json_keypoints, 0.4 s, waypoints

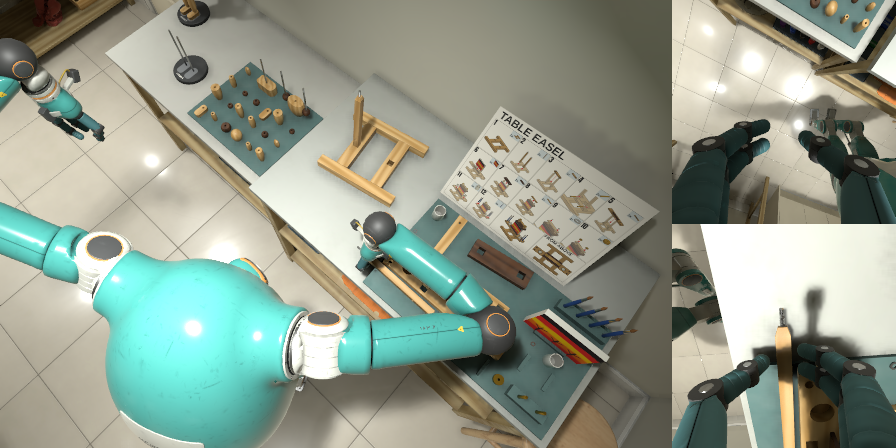R 338 -274 42, 1 0 -100, 90 -43 1, 30, tips 0 -24 145, 12 23 147, -12 23 147. L 341 441 302, 0 0 -100, 0 -100 0, 30, tips 0 25 146, 12 -23 147, -12 -23 147. Base. Camera 22 -297 1102, 33 13 -93, 32 -95 -2
{"right": {"points": [337.6, -273.6, 162.5, 315.9, -263.0, 42.3, 360.8, -284.3, 42.6], "thumb": [0.0, -24.2, 145.3], "index": [11.5, 22.6, 146.6], "middle": [-11.5, 22.6, 146.8]}, "left": {"points": [341.1, 440.9, 421.7, 340.8, 415.6, 301.7, 340.9, 466.0, 301.6], "thumb": [0.0, 24.5, 145.8], "index": [11.5, -23.0, 146.8], "middle": [-11.5, -23.1, 146.8]}, "base": [0.0, 0.0, 0.000]}

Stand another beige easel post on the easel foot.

{"right": {"points": [336.9, -273.4, 146.7, 316.1, -263.1, 26.4, 360.9, -284.7, 27.1], "thumb": [0.0, -24.3, 145.3], "index": [11.5, 22.7, 146.5], "middle": [-11.5, 22.7, 146.7]}, "left": {"points": [339.4, 442.2, 421.3, 339.8, 415.9, 301.6, 339.9, 466.2, 301.1], "thumb": [0.0, 25.1, 146.1], "index": [11.5, -22.8, 147.0], "middle": [-11.5, -22.8, 147.0]}, "base": [0.1, 0.5, 0.000]}
